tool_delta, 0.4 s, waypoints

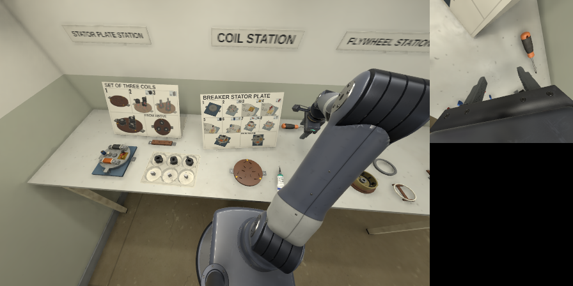R 446 537 492, 14 96 25, 24 -28 93, 70. Base. Head 6 53. Camera 1531, 0 79 61, 100 0 0

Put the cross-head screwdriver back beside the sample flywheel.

R494472482496497507500 B500500500 E500500
